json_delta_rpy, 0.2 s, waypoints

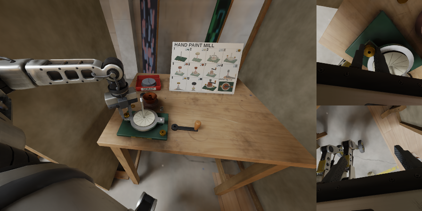R 269 -380 155, 0 0 -100, 0 -100 0, 110. L 349 299 64, 0 0 -100, 76 -65 0, 23. Base. Head 25 42. Camera 115 35 412, 67 31 -67, 42 -91 0

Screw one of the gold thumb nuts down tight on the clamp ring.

{"right": {"position": {"x": 0.3, "y": 0.0, "z": -0.1}}, "left": {"position": {"x": 1.1, "y": 0.3, "z": 0.1}, "rotation": {"roll": 0.0, "pitch": 0.0, "yaw": -30.0}, "grip": 0.10}, "head": {"pan": -0.1, "tilt": 0.0}}
